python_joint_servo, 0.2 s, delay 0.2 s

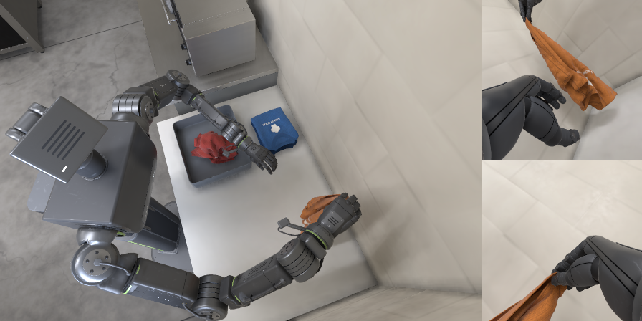R joints 55 15 -22 89 61 -49 -17, 665 -27 553, 53 56 -64, 44 47 77, 0, tips 12 34 106, 18 43 106, 2 41 107, -11 38 102, -23 40 92. L joints 3 56 -35 113 21 -3 26, 479 169 230, 51 -40 -77, -61 47 -64, 44, tips 13 -11 104, 18 -68 105, 3 -67 105, -11 -68 102, -23 -70 92. Torso joints 899. Base. Camera 450 -215 1208, -7 39 -92, 100 6 -5
right.servo_j([0.961, 0.260, -0.392, 1.548, 1.065, -0.849, -0.289])
right.gripper.move(0.000)
right.move_thumb(0.012, 0.034, 0.106)
right.move_index(0.018, 0.043, 0.106)
right.move_middle(0.002, 0.041, 0.107)
right.move_ring(-0.011, 0.038, 0.102)
right.move_little(-0.023, 0.040, 0.092)
left.servo_j([0.048, 0.977, -0.607, 1.978, 0.361, -0.055, 0.446])
left.gripper.move(0.044)
left.move_thumb(0.013, -0.011, 0.104)
left.move_index(0.018, -0.068, 0.105)
left.move_middle(0.003, -0.067, 0.105)
left.move_ring(-0.011, -0.068, 0.102)
left.move_little(-0.023, -0.070, 0.092)
torso.move(0.899)
base.move(0.000, 0.000, 0.000)

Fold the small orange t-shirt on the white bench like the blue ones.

right.move_thumb(0.015, 0.061, 0.095)
right.move_index(0.016, 0.027, 0.099)
right.move_middle(0.004, 0.032, 0.102)
right.move_little(-0.023, 0.041, 0.092)
left.move_thumb(0.012, -0.010, 0.104)
left.move_index(0.018, -0.068, 0.106)
